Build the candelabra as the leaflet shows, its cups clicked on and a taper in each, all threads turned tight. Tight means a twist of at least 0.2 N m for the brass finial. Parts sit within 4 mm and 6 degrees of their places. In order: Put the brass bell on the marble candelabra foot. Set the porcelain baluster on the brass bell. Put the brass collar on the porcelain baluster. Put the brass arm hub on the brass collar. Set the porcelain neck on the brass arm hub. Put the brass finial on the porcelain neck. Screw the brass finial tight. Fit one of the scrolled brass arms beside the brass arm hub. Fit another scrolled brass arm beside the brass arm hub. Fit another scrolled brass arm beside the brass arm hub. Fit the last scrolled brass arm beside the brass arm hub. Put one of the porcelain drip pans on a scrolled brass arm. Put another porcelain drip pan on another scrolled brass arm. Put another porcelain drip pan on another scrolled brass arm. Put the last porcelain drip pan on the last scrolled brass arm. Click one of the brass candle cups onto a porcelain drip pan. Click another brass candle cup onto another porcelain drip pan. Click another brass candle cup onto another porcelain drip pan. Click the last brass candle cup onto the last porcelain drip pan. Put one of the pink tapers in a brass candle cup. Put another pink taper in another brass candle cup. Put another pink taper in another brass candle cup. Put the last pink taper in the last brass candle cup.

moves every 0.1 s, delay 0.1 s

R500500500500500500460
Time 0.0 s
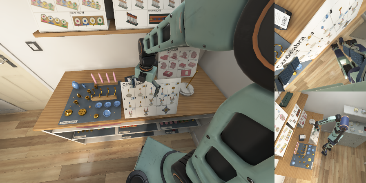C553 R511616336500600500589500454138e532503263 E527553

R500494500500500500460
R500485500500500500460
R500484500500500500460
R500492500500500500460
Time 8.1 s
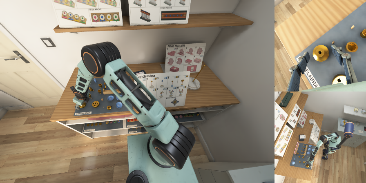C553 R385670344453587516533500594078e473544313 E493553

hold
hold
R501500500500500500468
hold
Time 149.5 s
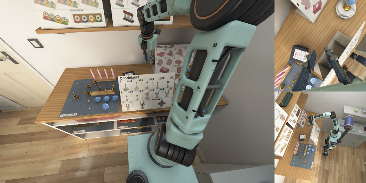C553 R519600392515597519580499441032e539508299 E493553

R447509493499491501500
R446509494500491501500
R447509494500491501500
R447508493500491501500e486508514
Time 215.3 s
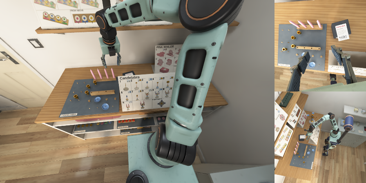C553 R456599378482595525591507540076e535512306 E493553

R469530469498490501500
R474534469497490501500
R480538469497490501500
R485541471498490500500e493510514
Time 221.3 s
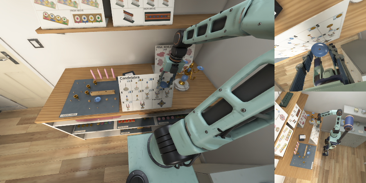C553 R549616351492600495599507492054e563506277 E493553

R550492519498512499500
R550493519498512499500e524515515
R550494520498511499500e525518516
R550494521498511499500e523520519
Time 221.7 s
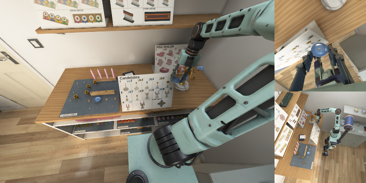C553 R571612359491599492596506474054e573512282 E493553

R548494522498511499500e520521521
R547495522498511499500e519523524
R548495522497511499500e518526526
R548495524497511499500e516531531
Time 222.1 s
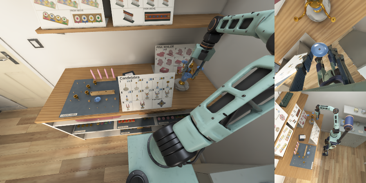C553 R593609368490599490591505458054e583522291 E493553

R545496524498510500500
R537497520499508500500
R526498514499506499500
R513499508
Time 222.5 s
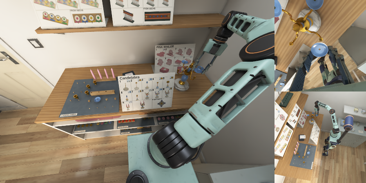C553 R612607378487598488583504445054e589537305 E493553

hold
hold
R500500500500500500500
hold
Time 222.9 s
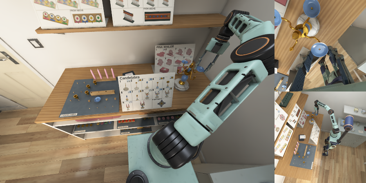C553 R616607380488598487582503443054e589540308 E493553

hold
R497510497
R494519493501500501500
R494520493
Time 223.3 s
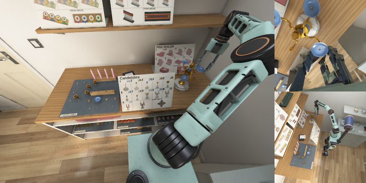C553 R616609379488598487582503442054e590540308 E493553

R496516496501500501500
R498514499
R500512500
R500509500
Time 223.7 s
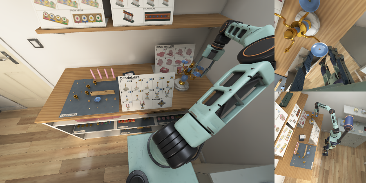C553 R614617377487598488582504443054e591539304 E493553

R500507500
R500504500
hold
hold
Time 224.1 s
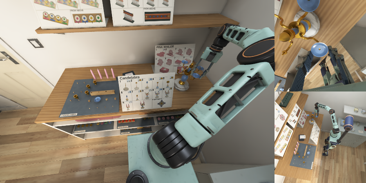C553 R614620377486598488582504443054e592539304 E493553

hold
R500503501
R500506501
R500506501
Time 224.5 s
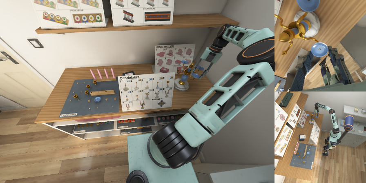C553 R614621378487598488582504443054e592540305 E493553

R500504500500500500516
hold
hold
hold
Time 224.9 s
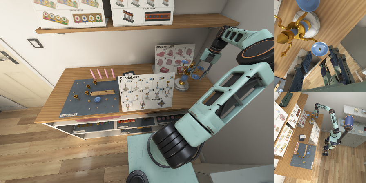C553 R614622378487598488582504443066e592540305 E493553

hold
hold
R501488502500500500460e501501500
R502476504500498500460
R503475508501493499460
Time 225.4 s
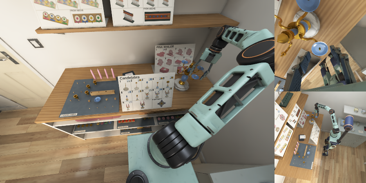C553 R614620378486598488582504443069e592540305 E493553

R501482512502487498460
R499489513503484497460
R498494513503484497465
R499496512503484497500
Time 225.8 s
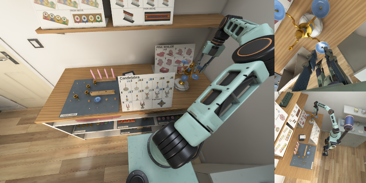C553 R614612382491599489590504458021e590540308 E493553

R498497513504484498500
R498496513504484498500
R498496512504483498500
R498496512504483498500
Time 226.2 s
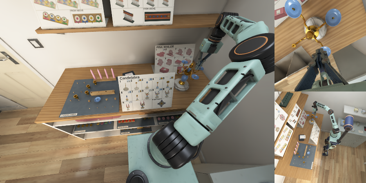C553 R614610388497600493598502481000e588540310 E493553

R499497512504484499500
R499503511504487499500
R499510508503490499500
R499517504e507506498
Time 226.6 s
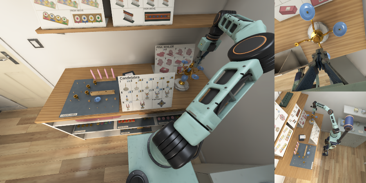C553 R613609393500600498600500505000e588540310 E493553

R499522501
R501522500
R500519500
R500511500
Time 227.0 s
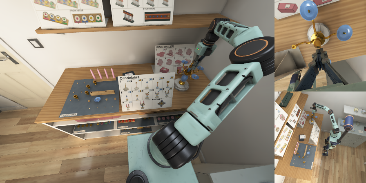C553 R613618394500600500600500509000e590542310 E493553

R500504500
R500500500
hold
R500499500500499500500
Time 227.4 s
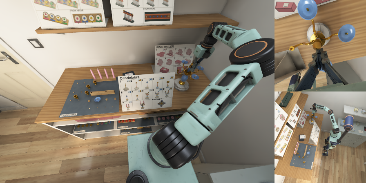C553 R613621394500600500600500509000e591543310 E493553

hold
R500501500
R500503500
R500505500
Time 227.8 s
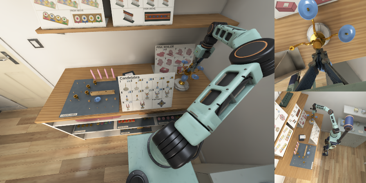C553 R613621394500600500599500510000e591543310 E493553

R500505500
R500505500
R500505500
R500505500
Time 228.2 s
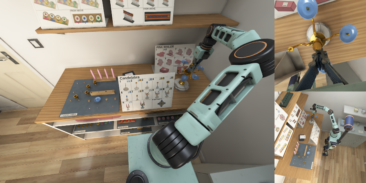C553 R613623394500600500599500510000e591544310 E493553

R500507500
R500501501
hold
R500501500
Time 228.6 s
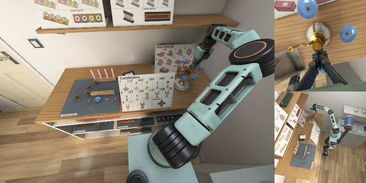C553 R613623394500600500599500510000e591543310 E493553

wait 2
R500501500
R500500500
R500489500
R500475499500500501540
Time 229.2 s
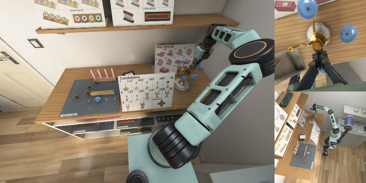C553 R613623394500600500599500510000e591543310 E493553

R495463497500500501540
R488462495499499500540
R473469489499498500540
R458483482498497500540e490473481
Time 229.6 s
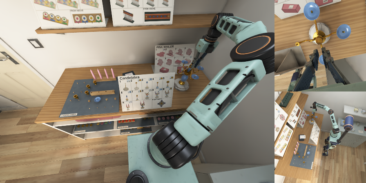C553 R610609393500600499599500511021e587538309 E493553

R452489478497496499540e488474480
R450491478497496500527e485475482
R449491479497496500500e483476484
R451491479497496500500
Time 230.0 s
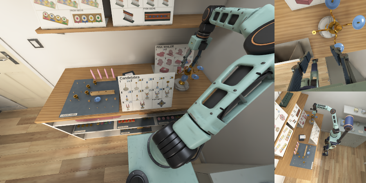C553 R590603384501600496599500516076e582526300 E493553

R450491478497496501500
R450491478497496501500
R450492478497496500500e481485490
R449493479497496500500
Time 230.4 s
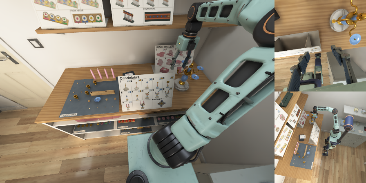C553 R568599375502600493598499522076e572516293 E493553

R449495478497495501500
R449496478498495501500
R449499478499496501500e480489491
R449501478499496501500e482490492
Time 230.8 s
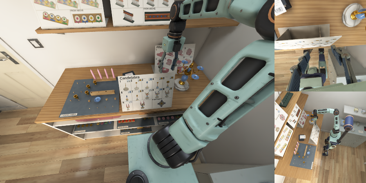C553 R546597365503599490596500529076e562509288 E493553

R451502479499495501500e481491493
R450504479500495501500e481493493
R449506478500495501500e482494494
R449508478501495501500e482495496
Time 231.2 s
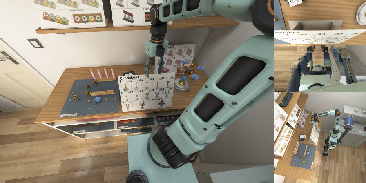C553 R524598356504599490594500535076e553505284 E493553

R450510479501495501500
R451512479501495502500
R451514481502495502500
R451516483503495503500
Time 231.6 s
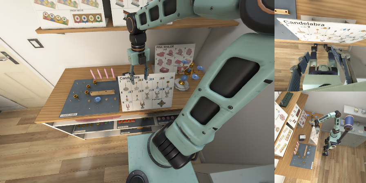C553 R502602346504600492590500543076e545503283 E493553

R450518485503495503500e492504517
R450520488503496503500e492507524
R450523492504496504500e488509528
R451524495505495504500
